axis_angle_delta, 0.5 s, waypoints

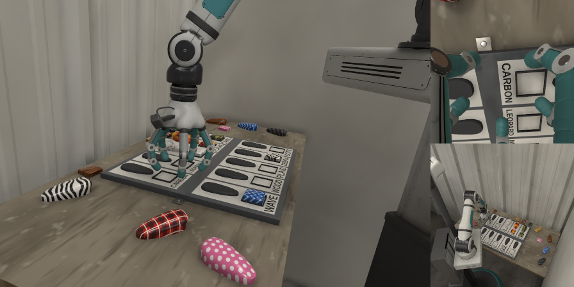R 191 533 76, 0 0 -100, 100 -6 0, 89, tips 0 -53 147, 51 -16 146, 31 43 147, -31 43 147, -50 -16 147. Base. Camera -426 639 330, 91 -28 -31, -26 -96 9

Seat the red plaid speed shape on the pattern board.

position: -12.7 3.5 -2.1; rotation: 0.01 0.01 -1.00 27.3; index: 0.0 0.0 0.0; middle: 0.0 0.0 0.0; ring: 0.0 0.0 0.0; little: 0.0 0.0 0.0
